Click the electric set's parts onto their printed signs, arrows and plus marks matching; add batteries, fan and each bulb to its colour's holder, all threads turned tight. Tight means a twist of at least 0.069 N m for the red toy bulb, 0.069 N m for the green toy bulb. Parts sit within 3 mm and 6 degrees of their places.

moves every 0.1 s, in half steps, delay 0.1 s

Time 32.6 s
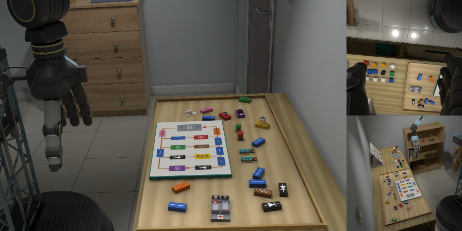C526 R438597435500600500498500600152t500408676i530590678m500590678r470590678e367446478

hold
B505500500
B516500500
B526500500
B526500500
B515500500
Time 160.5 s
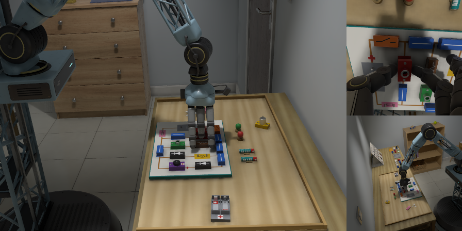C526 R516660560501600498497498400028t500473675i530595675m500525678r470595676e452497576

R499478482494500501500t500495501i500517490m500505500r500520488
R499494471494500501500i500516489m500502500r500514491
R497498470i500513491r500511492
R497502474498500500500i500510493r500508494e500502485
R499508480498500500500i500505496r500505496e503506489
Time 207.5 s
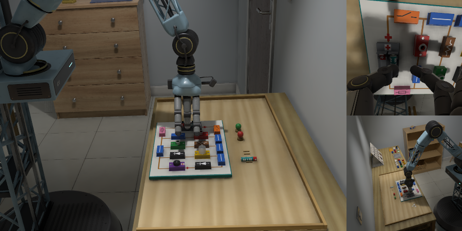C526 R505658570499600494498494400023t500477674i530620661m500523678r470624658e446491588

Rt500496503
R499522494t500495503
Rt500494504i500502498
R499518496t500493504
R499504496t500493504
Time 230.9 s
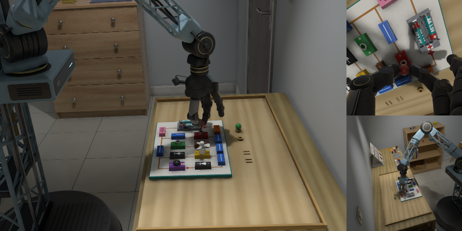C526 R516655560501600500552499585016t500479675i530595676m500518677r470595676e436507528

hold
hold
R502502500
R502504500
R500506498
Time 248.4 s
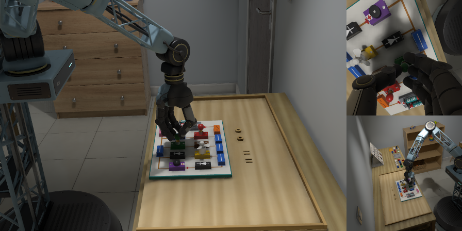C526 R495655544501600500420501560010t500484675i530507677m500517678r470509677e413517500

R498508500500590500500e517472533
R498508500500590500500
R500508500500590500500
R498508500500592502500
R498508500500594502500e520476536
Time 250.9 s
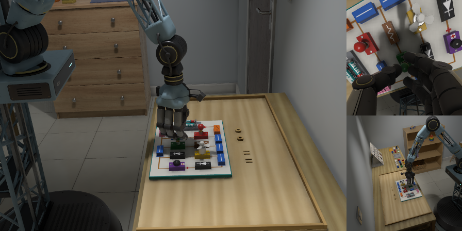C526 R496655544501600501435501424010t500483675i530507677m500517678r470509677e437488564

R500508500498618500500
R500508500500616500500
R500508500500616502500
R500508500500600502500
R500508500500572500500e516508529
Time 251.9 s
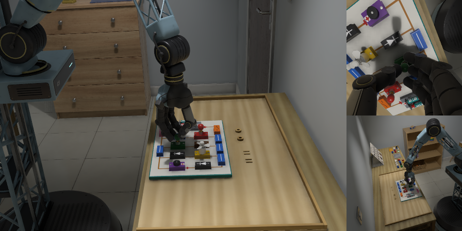C526 R496655544501600500419501559011t500483675i530507677m500518678r470509677e445490584

R498508500500538500500e539534587
R498508500500538500500e540542591
R500506502498526500500e529534567
hold
hold
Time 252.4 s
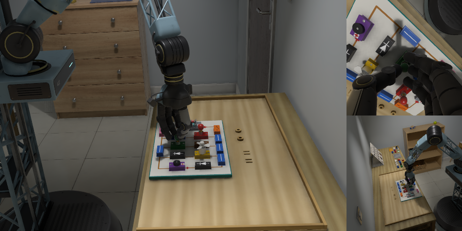C526 R496655544501600500443501582011t500483675i530507677m500518678r470509677e453498605

hold
R500504500t500502500m500495498e504508509
R500502500500496500500t500501500m500498499e506512517
R500498500500474500500t500500499m500500501e509514527
R500496500500448500500t500499500i500501500m500501500r500501500e504508517
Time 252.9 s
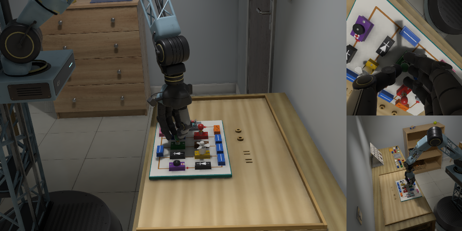C526 R496655544501600500442501581011t500483676i530507677m500518678r470509677e453499607

R500496500500424500500i500502500r500502500
R498498500500408500500t500498500m500501499
R500498498500402500500t500497500i500503500m500503500r500503500
R500498500500400500500t500495500i500508500m500504500r500508500
R500498502500398500500i500511500r500508500
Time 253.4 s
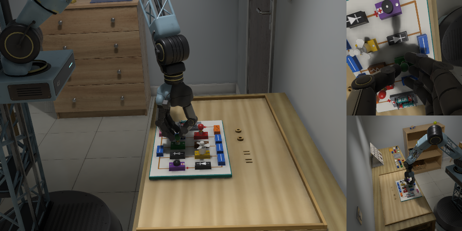C526 R495654544501600500403501525015t500481675i530509677m500520678r470511677e451496603

R498498500500398500500t500498500i500509501m500501500r500507501
R500498500500398500500m500498500
R500500500500396500500
R500500500500394500500
R498500500500394500500i500501500
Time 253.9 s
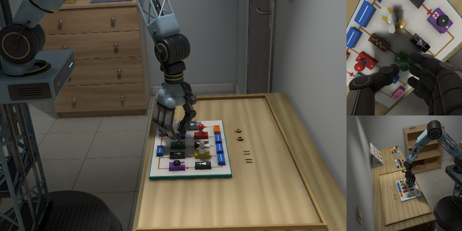C526 R496654544501600500424500435020t500478676i530519678m500521678r470519678e446491590

R498500500500392500500
R500500500500392500500
R500500500502392501500
R500500500502390501500
R498500499500388500500
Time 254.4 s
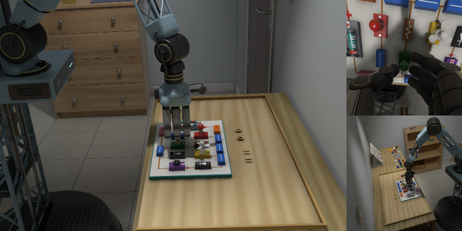C526 R495654544501600500515500401019t500478676i530520678m500520678r470520678e441488577

R498500500500386500500
R500500500502386500500
R500500498502386500500
R498500499500386500500
R500500500500386500500
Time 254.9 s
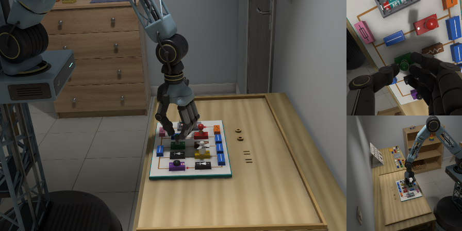C526 R495654544501600500594499465019t500478676i530520678m500520678r470520678e436487563

R500500500500390500500
R500500498502392501500
R500500500502392501500
R502502500500390500500e479512441
R498502500500390500500
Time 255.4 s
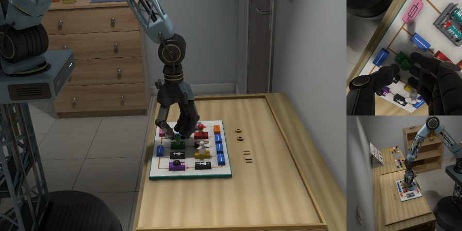C526 R495654544500600500578500563019t500478676i530520678m500520678r470520678e431489550

R498500500502392500500
R500500500502396500500
R502502500500396500500
R502500501500396500500
R500500502500396500500
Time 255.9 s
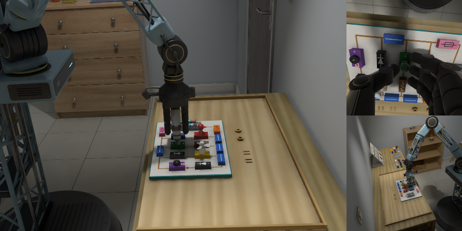C526 R495654544500600500479500598019t500478676i530520678m500520678r470520678e425494533

R498500500502398500500
R500500500502400500500
R500502500500402500500
R500502500500404500500
R500500502500410500500e477536444
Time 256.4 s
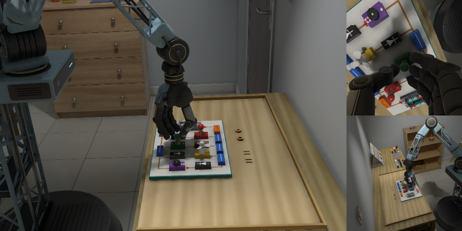C526 R495654544500600500413500549019t500478676i530520678m500520678r470520678e421499522

R500500500500424500500
R500500500502446500500
R500500502500474500500
R500500500500494500500
hold
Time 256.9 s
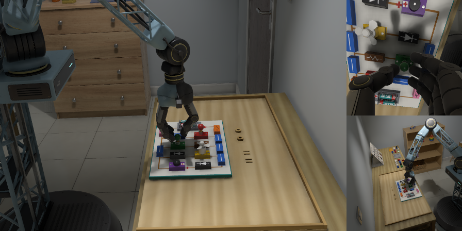C526 R495654544500600500400500492019t500478676i530520678m500520678r470520678e417505513

hold
Rt500502500i500497500m500497500r500497500
R500500502t500504500i500495500m500495500r500495500
R500502502m500495500r500495500
R500504502t500504500i500495500m500495500r500495500
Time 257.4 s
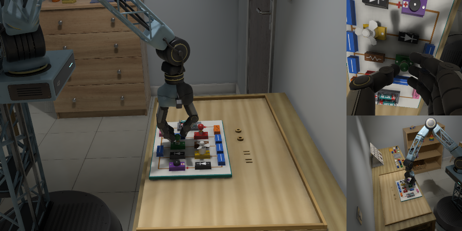C526 R495654544500600500400500492014t500480675i530517678m500517678r470516678e417505513

R500504500t500504500i500495500m500500499r500495500
R500504500500504498500t500499500i500495500r500495500
R500504500500526498500i500495500r500495500e503496505
R500504500500552500500i500495500m500501500r500495500
R502506500500574500500t500504499i500499499m500499500r500499499
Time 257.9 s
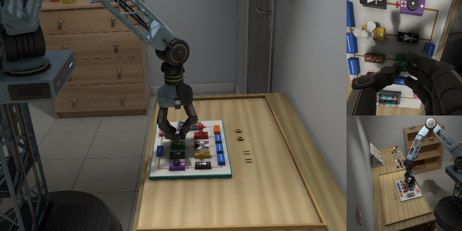C526 R495655544501600500400501500013t500481676i530511678m500517677r470510678e418505513

R500504500500588500500t500506498i500500499r500499499
R500504500500596500500m500497500
R500506500500596500500t500505499
R500506500500596500500
R500504500500598500500m500496499
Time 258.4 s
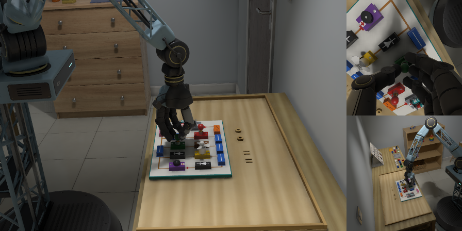C526 R496656544501600500437501577013t500482675i530509677m500519678r470508677e423497527

R498506500500600500500t500504499
R499506502500602500500
R500504502500604500500
R500506502500606502500e521488544
R500506502500608500500
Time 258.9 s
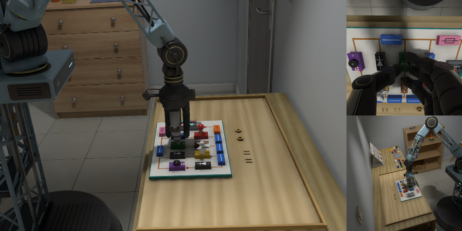C526 R495656544501600500526500596013t500482676i530509677m500519678r470508677e429492540

R500504500500608500500
R500504502500608500500
R500506502500610500500
R500504502500614500500
R502504501500616500500
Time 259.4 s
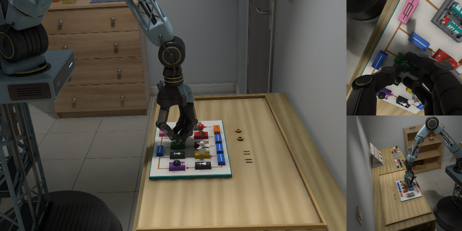C526 R495656544501600500592499538013t500482676i530509677m500519678r470508677e433489551

R502506501500614500500
R502504500500614500500
R502504500500616500500
R502506500500616500500
R502506500500614500500
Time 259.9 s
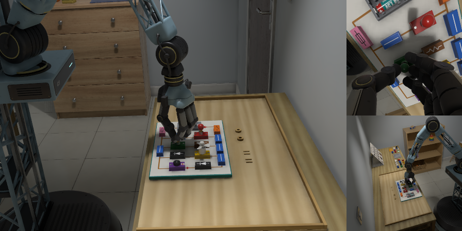C526 R495656544501600500578499437014t500482676i530509677m500519678r470508677e438488565

R502504500500614500500
R500506500500616500500e522508548
R500506500498614500500
R500504500499612502500
R500506500500610500500
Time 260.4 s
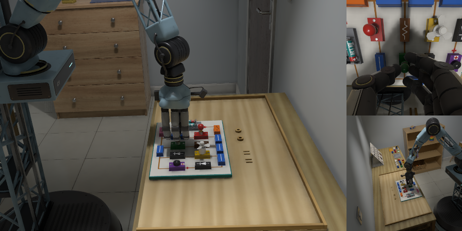C526 R496656544501600500482500402014t500482676i530509677m500519678r470508677e443489579

R500506500500610500500
R500504498500608500500
R500506500500606502500
R498506500500604502500e522520548
R498506500500602500500
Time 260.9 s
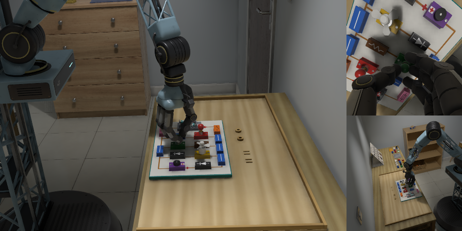C526 R496656544501600500404501472014t500482676i530509677m500519678r470508677e450494595

R498504500500602500500
R498506500500600502500
R500506500500600502500
R499504502500592502500
R499506502500576502500
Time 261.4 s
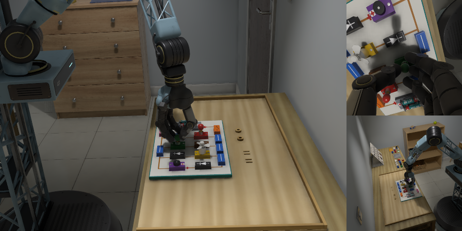C526 R496656544501600500420501561014t500482676i530509677m500520678r470508677e454500608

R499506502500552500500e516526539
R499504502500524500500
hold
hold
R499502502t500503499m500496499
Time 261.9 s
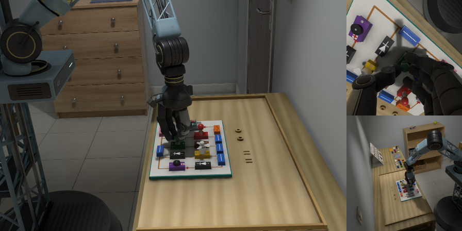C526 R496656544501600500444501583014t500482676i530509677m500519678r470508677e456503613

R499500502500494500500t500501500m500499500
R498496500500472500500t500499500m500501500
R498494500500448500500i500501500r500501500
R500496500500424500500t500499500i500502500m500501500r500502500
R500498500500410500500t500499500m500502500
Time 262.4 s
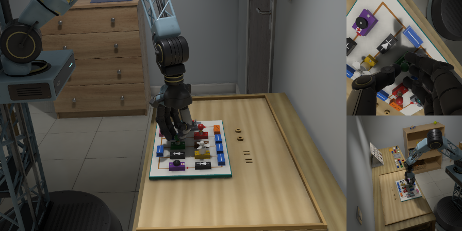C526 R496655544501600500429501570015t500481676i530509677m500520678r470508677e455501611

R500498500500402500500t500497500i500504500m500504500r500504500
R500496500500398500500t500497500i500509501r500509501
R500496500500398500500m500502500r500510501
R500498500500398500500m500499500
R500498502500396500500m500498500
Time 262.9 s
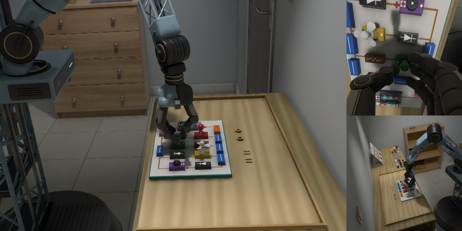C526 R496655544501600500401501487022t500478676i530517678m500524678r470516678e450494599

R500498500500394500500i500501500m500497500
R498500500500394500500
R500500500500394500500m500498500
R500500500500392500500
R500500500500390500500
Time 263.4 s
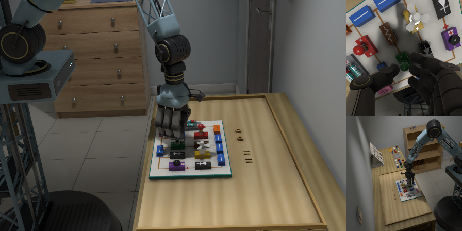C526 R496655544500600500456500410019t500478676i530520678m500521678r470520678e445490586

R498500500502388500500
R498500500502388500500
R500500498500388500500
R500500500500388500500
R500498500500388500500
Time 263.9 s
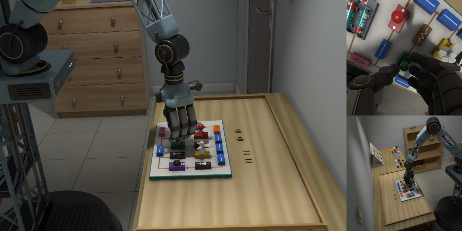C526 R496655544501600499555499417019t500478676i530520678m500520678r470520678e440488572

R500498498500388500500
R500500500502388500500
R500502500502388501500
R500500498500388500500e479506441
R500500500500388500500
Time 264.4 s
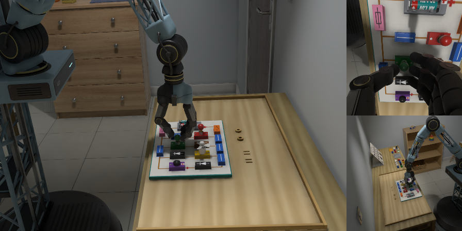C526 R496655544501600500600499507019t500478676i530520678m500520678r470520678e435488559

R498500500500388500500
R500502500500390500500
R500500500500392500500
R500500500500392500500
R500500500500394500500
